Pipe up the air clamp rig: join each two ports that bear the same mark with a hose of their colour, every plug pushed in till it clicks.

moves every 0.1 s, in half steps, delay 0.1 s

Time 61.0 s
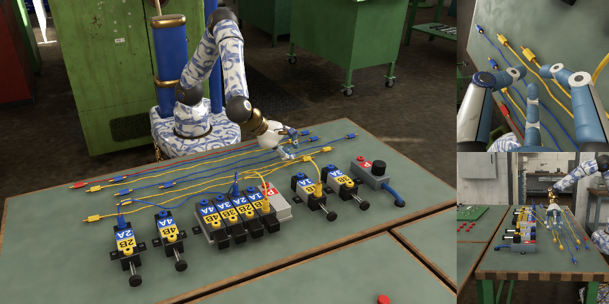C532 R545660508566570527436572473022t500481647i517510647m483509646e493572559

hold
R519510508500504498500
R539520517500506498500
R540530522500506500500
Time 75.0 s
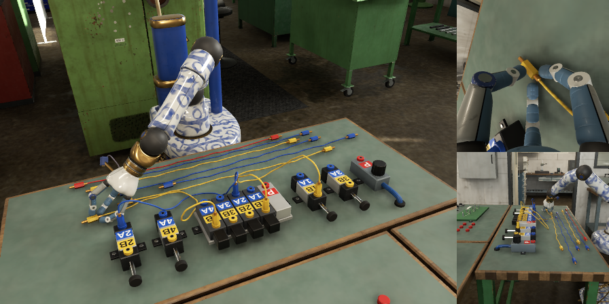C532 R406671449437569466561572533021t500481647i516508646m484508646e481586532

Ri501504501m499503501
Rm499505502
Ri502506502m498505502
Rt500502500i489497499m511496499
Ri484495494m515495494
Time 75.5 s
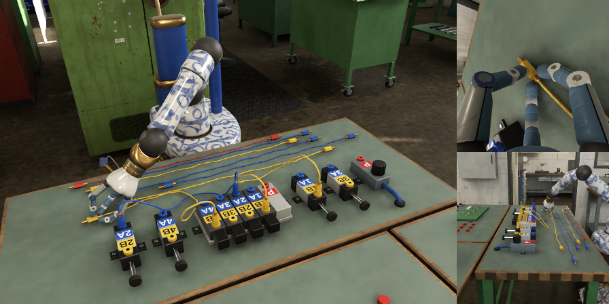C532 R406672449437569465561572533019t500481647i515506645m485506646e481586532

Ri486496494
Ri492501497m508500497
Rm508501497
Rt500502499
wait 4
R500488500
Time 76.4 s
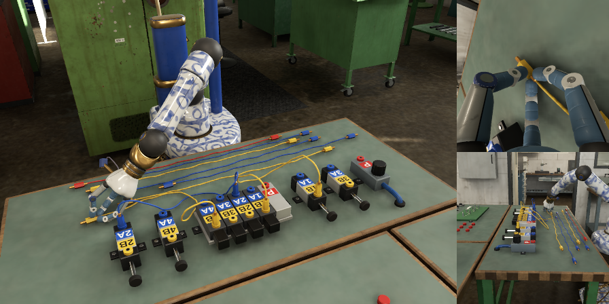C532 R406672449437569465561572533009t500483646i510503645m490503645e481587532

R500472500
R502458500499506494500t500499501
R504450499497510485500
R510440492494518474500t500499500
